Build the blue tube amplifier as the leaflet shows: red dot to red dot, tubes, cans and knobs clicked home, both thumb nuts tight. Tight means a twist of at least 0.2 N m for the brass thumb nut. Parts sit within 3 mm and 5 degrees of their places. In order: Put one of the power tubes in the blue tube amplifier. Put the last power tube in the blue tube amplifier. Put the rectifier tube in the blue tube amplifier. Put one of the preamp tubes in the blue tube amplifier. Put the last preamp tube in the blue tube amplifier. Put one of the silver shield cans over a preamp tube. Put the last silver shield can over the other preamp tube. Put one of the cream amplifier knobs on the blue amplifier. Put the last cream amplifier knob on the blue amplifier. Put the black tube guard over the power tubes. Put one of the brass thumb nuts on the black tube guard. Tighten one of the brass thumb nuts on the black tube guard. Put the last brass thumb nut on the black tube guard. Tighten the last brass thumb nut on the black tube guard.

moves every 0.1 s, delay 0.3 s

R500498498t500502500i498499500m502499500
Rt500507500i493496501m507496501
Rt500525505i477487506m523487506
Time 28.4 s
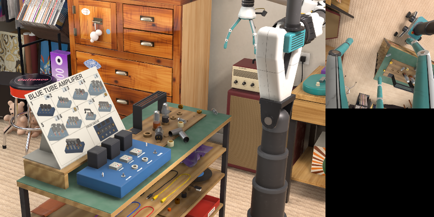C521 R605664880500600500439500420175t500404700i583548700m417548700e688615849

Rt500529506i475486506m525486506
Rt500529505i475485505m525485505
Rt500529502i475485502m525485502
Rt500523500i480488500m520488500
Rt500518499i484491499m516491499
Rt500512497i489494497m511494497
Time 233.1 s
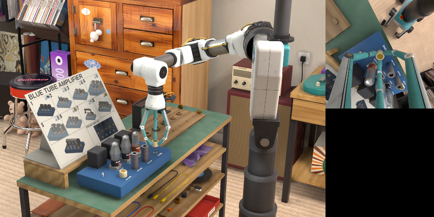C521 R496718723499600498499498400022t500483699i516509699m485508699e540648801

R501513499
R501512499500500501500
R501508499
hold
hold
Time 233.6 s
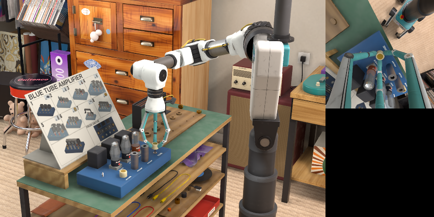C521 R496722724499600499498499400022t500483699i516509699m485508699e541650801

Rt500513496i480488492m520489492
Rt500511496i483490493m518491493
hold
Rt500514496i480488492m521489492
R501502499t500518494i474485488m526485488
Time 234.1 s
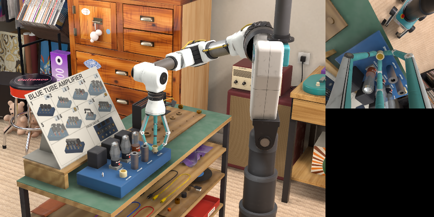C521 R495724723499600499498498400022t500483699i516510699m485509699e541650801

R501505499i473484488
R501508499t500518494m527484488
R501509499
R501509499
R501509499t500520493i471483487m528484487
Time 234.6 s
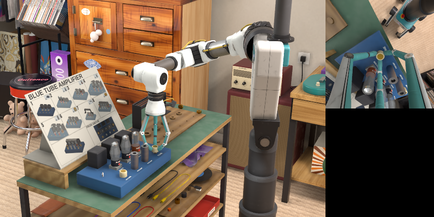C521 R495725723499600499498498400022t500484698i516510699m486509699e541650801

R501511500t500522492i468482485m532483485
R501513500t500525490i465480483m535481483
Rt500527489i464479483m536480482
hold
hold
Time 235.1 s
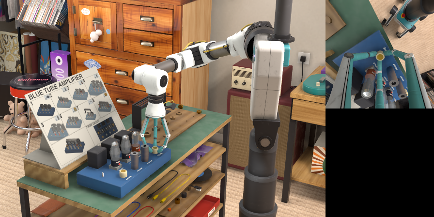C521 R495727723498600498498498400020t500484698i515509698m486508698e541651801

R502506500
R502501499
R502498499
R502496499
R502495499
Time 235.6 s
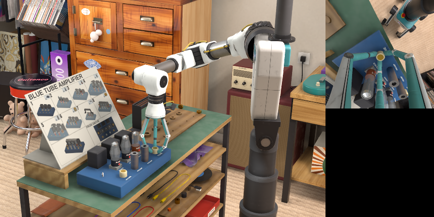C521 R495727723498600498498498400019t500485697i515509698m487508698e542652801

hold
hold
hold
Rt500488501i512507501m490506500
Rm486508502
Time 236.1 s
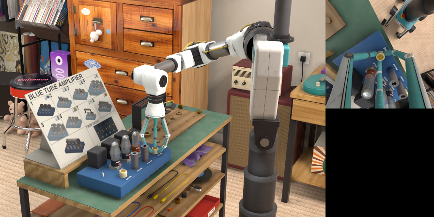C521 R495727723499600498498498400020t500485697i515510699m486508698e542652801

Rt500487501i513507501m484509503
Rt500486501i513508501m483510503
Rt500485501i513507500m486508501
Rt500485501i512507500m488507499
Rt500488500m489506498
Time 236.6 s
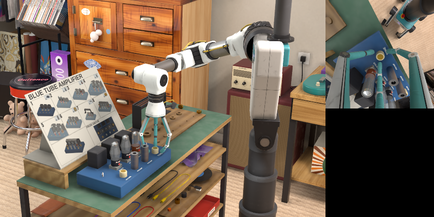C521 R496726724499600499498499400052t500471699i529517700m470517701e541651801

Rm490506498
Rt500497500i501500500m493504499
hold
hold
hold
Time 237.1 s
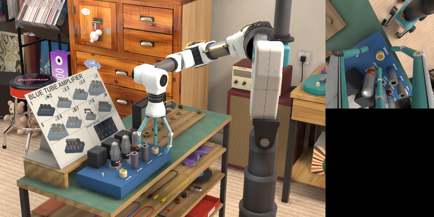C521 R496726723499600499498499400085t500453699i540524700m454527700e541651801

R501487499500499500500
R501473500500496500500e497485504
R500453502501485500500
R500441508501474500500
R498444528501463500500
R496455551501457500500
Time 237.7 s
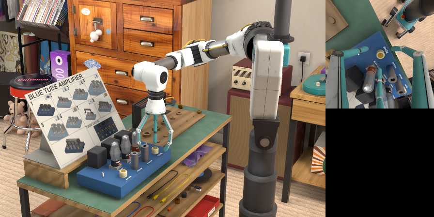C521 R496722724499600499500499400087t500453699i540523700m452528700e541650801

R495471570501456500500
R495483580500457500500
R494490584500458500500
R494494585501459500500
R494495585501459500500
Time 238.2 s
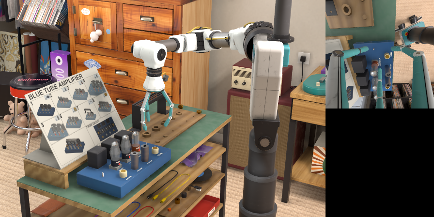C521 R494703743499600499554500416087t500453699i540523700m452528700e551636812

R494495584501459500500
R494495585501459500500
R493495585501459501500
R494495585501459501500
R494495585501459501500
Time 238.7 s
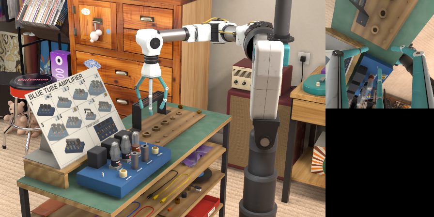C521 R491702778500600499590499457087t500453699i540523700m452528700e568629821

R494496585501459500500
R494496585501459500500e506493502
R494495581501461500500
R495496575501463501500
R497503556501471501500
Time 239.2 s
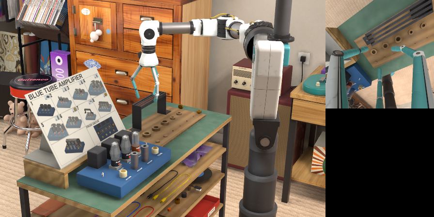C521 R488701809501600499600500506087t500453699i540523700m452528700e575626823

R499510535501480501500
R500510516
R500506505
hold
R501500498501499500500
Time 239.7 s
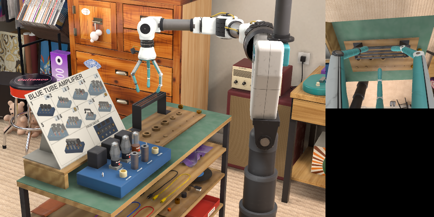C521 R486702833501600499589500546087t500453699i540523700m452528700e575625823

R501499498
hold
R501500498
R500511499
R500523499500499500500
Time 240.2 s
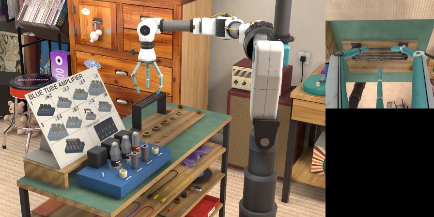C521 R486703834500600500588500548087t500453699i540523700m452528700e574625823

R500530499
R500530499
R501520499501500501500
hold
hold
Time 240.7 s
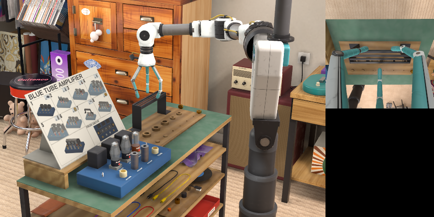C521 R485712834501600500587499549087t500453699i540523700m452528700e573628822

R502500499
hold
R501499499
Rt500510500i490494500m511493500
Rm512493500
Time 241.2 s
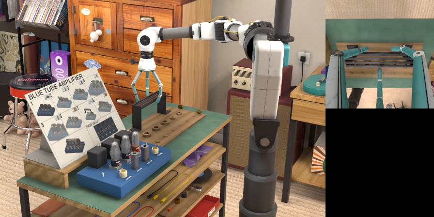C521 R485715834500600501587500549087t500453699i540523700m452528700e574629822

Rt500510500i490494500m511493500
Rt500506500m509495500
Rm510494500
Rt500503500i498499500m511494499
Rt500504500i496499499m512493498
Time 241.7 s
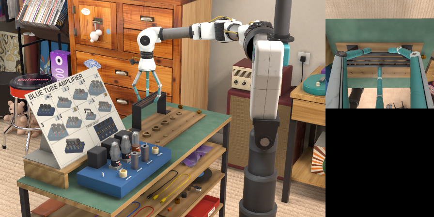C521 R485715834500600501587500549062t500465699i530517700m463521700e573629822

Rt500506500i494500499m512493498
Rt500508499i493500498m512493498
Rt500509499i491501498
Rt500509498i490501498m512492498
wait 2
R501486499
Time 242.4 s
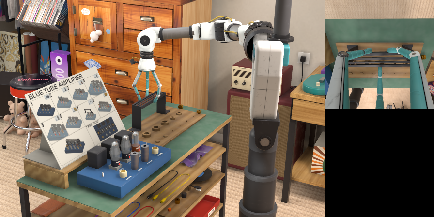C521 R485715834500600501587500549059t500468700i529517699m464522700e573629822

R501471498
R501450498
R501433497
R500423493
R498420485
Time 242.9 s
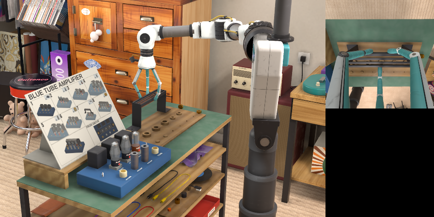C521 R485708834500600501587500549059t500469699i528518699m463522700e574627823

R496427468
R493438450
R491453434e481491496
R489465424e477494494
R488476419e472497492
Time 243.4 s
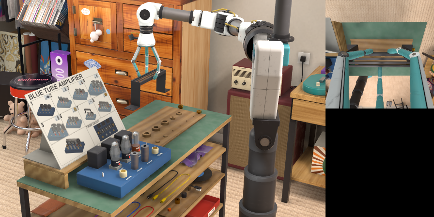C521 R484680827499600501587500549059t500469699i528518699m463522700e573621823

R488483416499500499500e469501490
R487488416e466503488
R488491415e462503485
R488492415
R488492415
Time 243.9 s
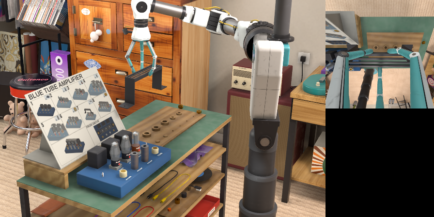C521 R479670796500600501587500549059t500469699i528518699m463522700e562619819

R487492415e455494476
R487492415e454489473
R487492415e455481471
R488492415e454484467
R488492416
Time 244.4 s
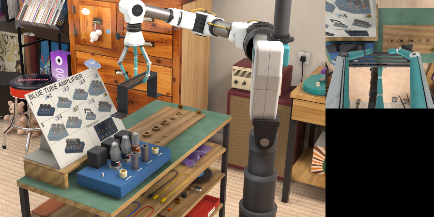C521 R474668766500600501587499549059t500469699i528518699m463522700e547620813

R488495416
R489499419
R490505424
R491515434
R493526445
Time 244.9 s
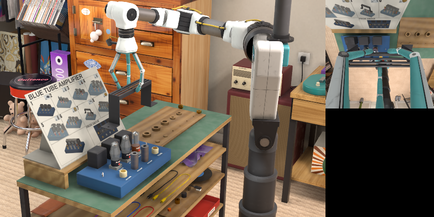C521 R468666730501600500587499549059t500469699i528518699m463522700e524614794

R495535462
R498542478
R500545490
R501545496
R502541498
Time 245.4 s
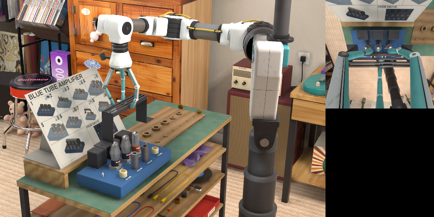C521 R465677709501600500587499549059t500469699i528518699m463522700e514619781

R501535499
R501522499500501500500
R501511499
hold
hold
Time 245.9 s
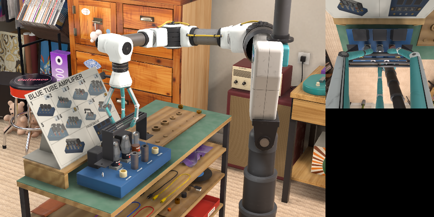C521 R465693709501600500587499549059t500469699i528518699m463522700e515627781

hold
R501502499500499500500
R500506499499498499500
R500506499
hold
hold
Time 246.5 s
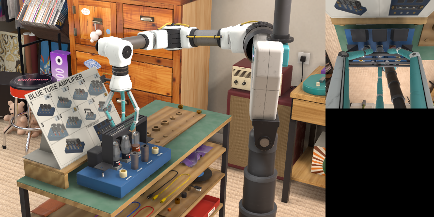C521 R465695709501600500587499549059t500469699i528518699m463522700e515628781

hold
hold
R501501498
R501504498500500499500
hold
R501502499
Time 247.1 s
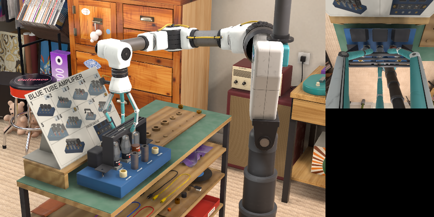C521 R464696709501600499587499550059t500469699i528518699m463522700e515628781

R501504499
R501506499
R501506499
hold
hold
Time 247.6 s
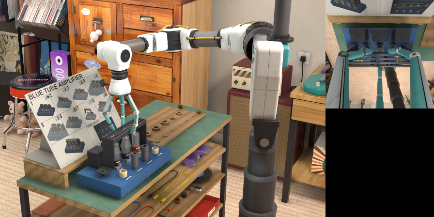C521 R464699709502600499587498550059t500469699i528518699m463522700e515629781

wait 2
R501502499
R501506499
R501508499
R501507499
hold
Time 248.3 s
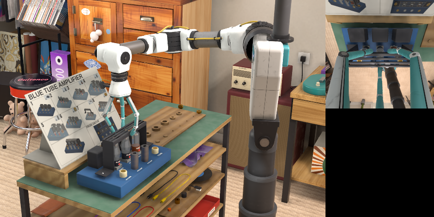C521 R464701709502600499587498550059t500469699i528518699m463522700e515631781

hold
hold
Rt500489500i510506500m488507500
Rt500488501i511506501
Rt500487501i512507501m488507500
